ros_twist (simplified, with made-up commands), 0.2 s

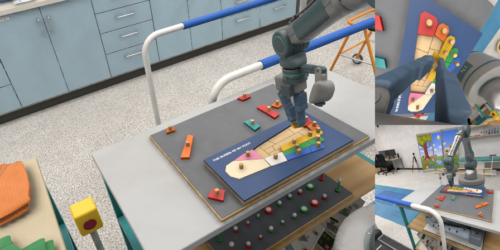R 449 -97 884, -22 -3 -97, -97 -9 22, 11. Base. Camera -133 571 1508, 73 -36 -58, -51 -85 -11

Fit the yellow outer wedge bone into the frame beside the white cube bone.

twist: {linear: {x: -0.051, y: 0.245, z: -0.003}, angular: {x: 0.00, y: -0.02, z: 0.40}}
gripper: {position: 0.009}
cmd_vel: {linear: {x: 0.000, y: 0.000}, angular: {z: 0.00}}
